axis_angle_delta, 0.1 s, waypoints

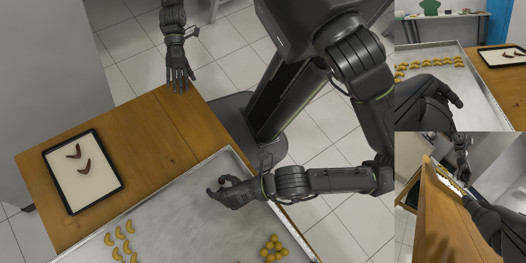R 349 -53 796, 10 42 -90, 22 87 43, 24, tips 47 87 62, 22 120 81, 3 128 87, -15 122 82, -33 102 73. L 389 314 855, 19 -58 -79, -94 -34 2, 26, tips 12 -12 105, 13 -66 105, 5 -36 62, -8 -34 55, -18 -33 50. Base. Camera 581 437 1610, -24 -34 -91, -92 37 11

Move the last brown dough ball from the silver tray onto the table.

right position: 0.0 -0.1 0.0; rotation: -0.68 -0.05 0.73 0.3; gripper: 2.4; thumb: 0.0 0.0 0.1; index: 0.0 0.0 0.0; middle: 0.0 0.0 -0.1; ring: 0.0 0.0 0.0; little: 0.0 0.1 -0.2
left position: -0.4 -0.1 -0.4; gripper: 2.0; thumb: 0.1 -0.5 0.0; index: 0.0 0.4 0.0; middle: 0.0 0.0 0.0; little: 0.1 0.0 -0.1
base: 0.0 0.0 0.0
